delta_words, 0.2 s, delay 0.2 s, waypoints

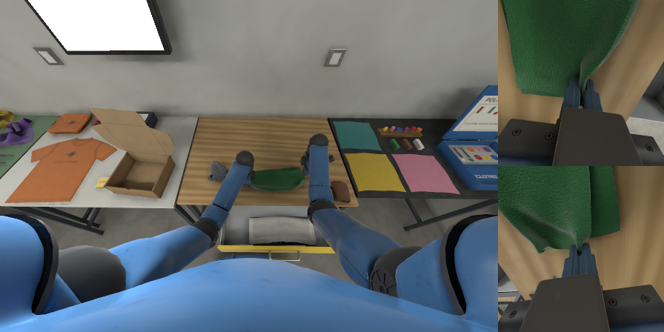R 306 766 474, 0 100 -8, 0 8 100, 4. L -18 780 410, -1 100 1, 0 1 -100, 9. Base. Head 0 56. Camera 1601, 0 83 56, 100 0 0

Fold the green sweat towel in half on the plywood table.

R left 4 up 10 away 10 close 4 L right 0 tipaway 0 close 4 B501500500
